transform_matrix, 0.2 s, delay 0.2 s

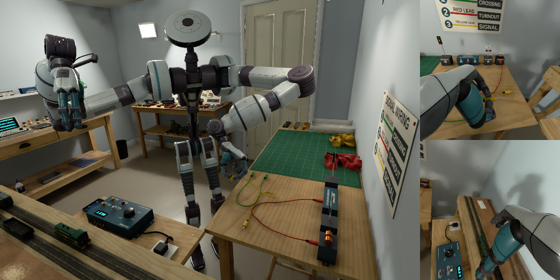R 503 -514 454, 0 0 -100, 100 0 0, 119, tips 21 -14 152, 30 130 154, 6 130 155. L 557 0 118, 41 -39 -82, -64 -77 4, 0, tips 24 -43 133, 27 -68 135, 9 -56 79. Base. Camera 1325 -326 616, -89 28 -35, 32 94 -8
right matrix: 0.000 1.000 0.000 0.503 1.000 0.000 0.000 -0.514 0.000 0.000 -1.000 0.454; gripper: 0.119; thumb: 0.021 -0.014 0.152; index: 0.030 0.130 0.154; middle: 0.006 0.130 0.155
left matrix: 0.649 -0.638 0.415 0.557 -0.508 -0.769 -0.388 0.000 0.566 0.041 -0.823 0.118; gripper: 0.000; thumb: 0.024 -0.043 0.133; index: 0.027 -0.068 0.135; middle: 0.009 -0.056 0.079
base: 0.000 0.000 0.000

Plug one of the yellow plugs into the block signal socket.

right matrix: 0.000 1.000 0.000 0.504 1.000 0.000 -0.001 -0.514 -0.001 0.000 -1.000 0.454
left matrix: 0.792 -0.362 0.492 0.539 -0.266 -0.929 -0.256 0.082 0.550 0.071 -0.832 0.159; thumb: 0.026 -0.054 0.128; index: 0.029 -0.058 0.129
